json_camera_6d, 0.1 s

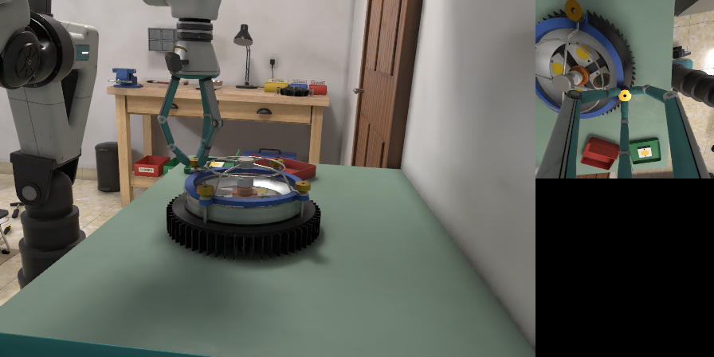R -130 -36 780, -4 96 29, -71 -23 66, 18, tips 0 -15 198, 14 7 199, -14 7 199. Base. Camera 294, 4 -96 -28
{"arm": {"position": [-0.130, -0.036, 0.780], "rotation": [-0.700, 0.178, -0.692, -0.713, -0.231, 0.662], "gripper": 0.018, "thumb": [0.000, -0.015, 0.198], "index": [0.014, 0.007, 0.199], "middle": [-0.014, 0.007, 0.199]}, "base": [0.000, 0.000, 0.000]}

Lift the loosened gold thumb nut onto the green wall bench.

{"arm": {"position": [-0.130, -0.036, 0.780], "rotation": [-0.095, 0.278, -0.956, -0.995, -0.063, 0.080], "gripper": 0.003, "thumb": [0.000, -0.002, 0.194], "index": [-0.006, -0.005, 0.190], "middle": [0.005, -0.001, 0.192]}, "base": [0.000, 0.000, 0.000]}
